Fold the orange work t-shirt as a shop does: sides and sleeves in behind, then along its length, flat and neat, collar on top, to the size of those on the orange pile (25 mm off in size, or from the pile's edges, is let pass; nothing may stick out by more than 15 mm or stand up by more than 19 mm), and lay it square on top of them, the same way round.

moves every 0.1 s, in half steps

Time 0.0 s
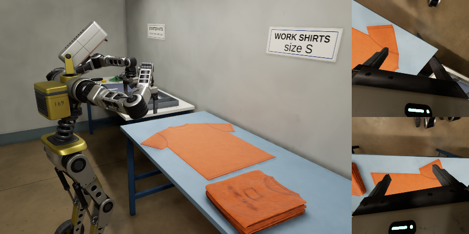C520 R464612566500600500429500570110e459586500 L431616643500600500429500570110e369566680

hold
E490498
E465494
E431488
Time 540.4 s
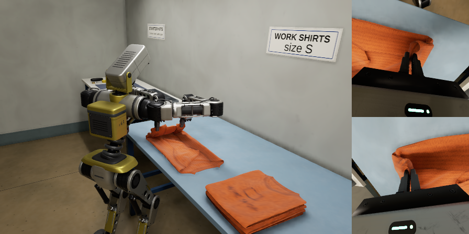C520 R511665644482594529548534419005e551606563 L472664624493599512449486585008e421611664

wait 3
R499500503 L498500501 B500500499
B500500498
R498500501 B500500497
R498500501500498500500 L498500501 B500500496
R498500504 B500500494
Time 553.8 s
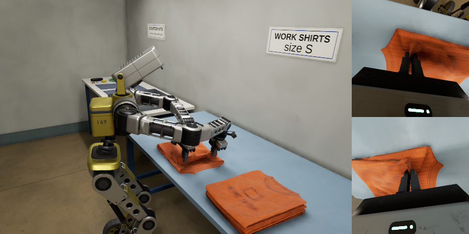C520 R553676566484595527543531415005e517615496 L514676547496600507454492588008e493616612

R503514492493500495500 L503514490493500495500
R503514492493500495500 L503514490493500495500
R505512493493500495500 L505514493494500497500
R505512495493500495500 L505512495494498497500
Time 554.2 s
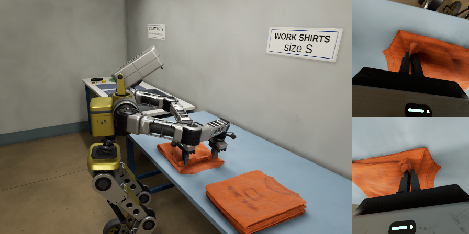C520 R554679565488597521544524414005e517615497 L514679546498600502454497589008e493618613

R503512494492500497500 L503510494494498497500
R503508494494500497500 L503508494496500497500
R503504496
hold
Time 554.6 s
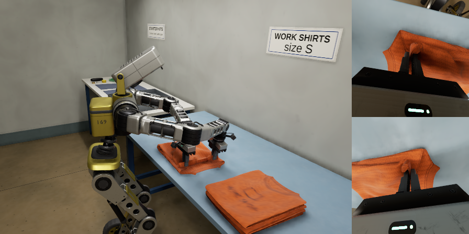C520 R555680564490598518545521413005e517615498 L515680545500600500453500588008e493619613

L500500500498500500500
hold
hold
R500500500500500500525 L500500500500500500522
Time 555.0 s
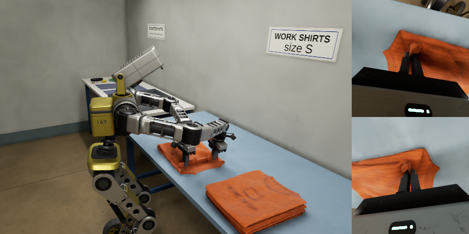C520 R555680564490598518545521413005e517615498 L515680545500600499453500588008e493619614

R500502500 L500502500
R500502498498498500500 L500502498
R503502496494498497500 L501502494498502498500
R505502495493500495500 L503502492495502495500
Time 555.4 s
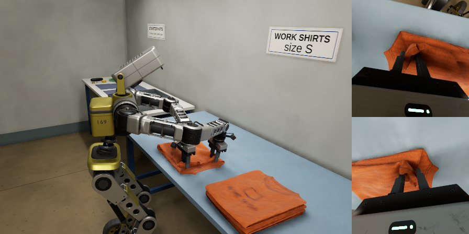C520 R555680563491598516546518413030e517615498 L515681544501600498454502589030e493619613

R503502492491500495500 L503502492493500495500
R503502492491500495500 L505502493494500497500
R505502493491500495500 L505502493494500497500
R505502491491500495500 L505502491493500495500
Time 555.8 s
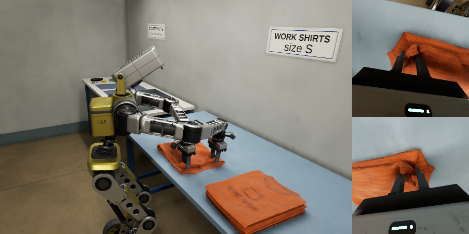C520 R556681562495599509546510412030e517614499 L516681542504600494454507589030e493620614

R505502491491500495500 L505500491493500495500
R503502490491500495500 L505500491493500495500
R505500491491500495500 L505502491493500495500
R505500491491500495500 L505502491492500497500
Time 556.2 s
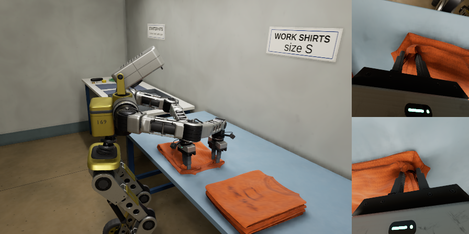C520 R557681560499600502546502411030e518612500 L517681540507599488455514588030e493621616

R505502491493500495500 L505502491494500497500
R506502489493500495500 L506500489494500497500
R508500487495500495500 L506500487494500497500
R508500487494500497500 L506500487496500497500
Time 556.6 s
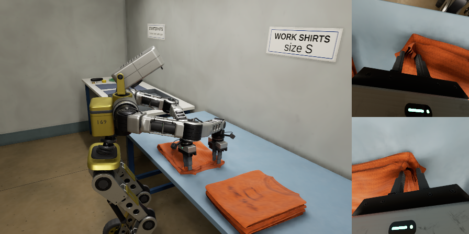C520 R558681557502600497546496411030e518612500 L518681538509598484455518587030e493621616

R508500485494500497500 L508502485496500497500
R508500487494500497500 L508502485494500497500e501496494
R506500487494500497500e502492502 L508500487494500497500
R506502487494500497500 L508500487496500497500
